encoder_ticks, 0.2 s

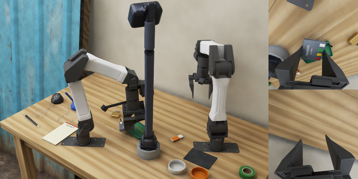R joints 9 8 97 80 88 11, 299 -246 123, -9 2 -100, 2 100 2, 75. L joints 73 -9 127 58 92 -9, 130 113 58, 6 -7 -100, 99 14 5, 65. Camera -1199 -27 984, 87 6 -49, 7 -100 0
2154,2140,3147,2962,3049,2169,75,2882,1946,3490,2704,3096,1946,65

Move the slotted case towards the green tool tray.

2154,2140,3147,2962,3049,2169,75,2827,1980,3455,2700,3079,1795,60
